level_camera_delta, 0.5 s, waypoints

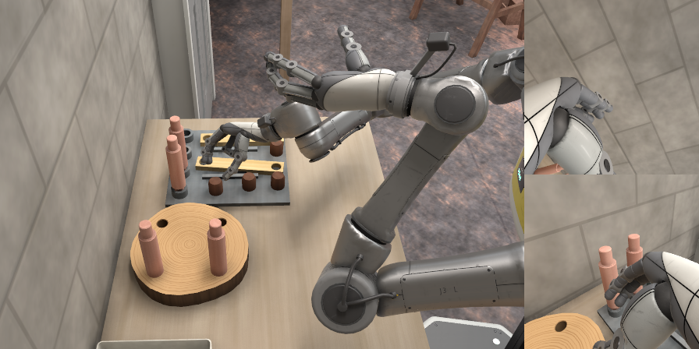R -105 854 926, -52 75 -41, -64 -1 77, 54, tips 13 15 134, 25 85 135, 7 86 135, -11 44 71. L 70 418 718, -44 -11 89, 88 -24 40, 104, tips 9 10 133, 25 -112 135, 6 -113 135, -11 -113 131. Camera 1024, 0 69 72, 100 0 0

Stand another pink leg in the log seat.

R460499636498522502501t500499500i500500500m500500500r500500500 L500500501
